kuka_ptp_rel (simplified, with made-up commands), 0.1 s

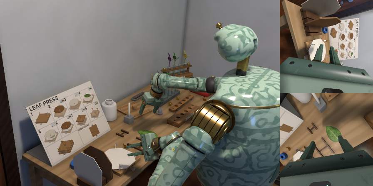R joints 61 32 -61 98 82 -111 -63, 543 -172 974, 34 -2 -94, -43 -89 -14, 76. L joints 22 32 -66 130 6 -120 0, 411 163 964, 87 24 -44, 50 -34 80, 22. Torso joints 386. Base. Camera -243 1082 1759, 51 -75 -42, -82 -57 4

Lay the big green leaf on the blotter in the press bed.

R: PTP_REL {A1 -0.43, A2 -1.19, A3 -0.07, A4 -3.24, A5 0.72, A6 0.04, A7 3.53}
L: PTP_REL {A1 2.21, A2 2.41, A3 -1.25, A4 0.90, A5 2.10, A6 1.81, A7 -2.98}
SET_torso({t1 1.0})
